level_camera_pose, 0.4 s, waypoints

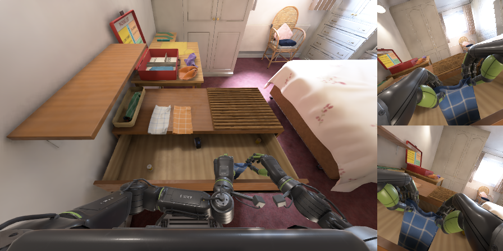R 272 542 231, -39 81 43, -1 -47 88, 0, tips 15 40 123, 21 55 125, 4 56 125, -13 55 121, -28 52 109. L 185 545 230, 38 81 44, 0 48 -88, 0, tips 16 -43 122, 22 -57 125, 4 -57 124, -12 -52 122, -27 -54 109. Base. Head 0 50. Camera 1308, 0 77 64, 100 0 0
R568636308461581543499453588000t500500500i500500500m500500500r500500500l500500500 L546636308538581544500548412000t500500500i500500500m500500500r500500500l500500500 B500500500 E500500

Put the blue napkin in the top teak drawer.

R568652343462583541499456590000t500506498i500495498m500498499 L546653343537583541500544410000t502485494i499510496m500505498 E499500
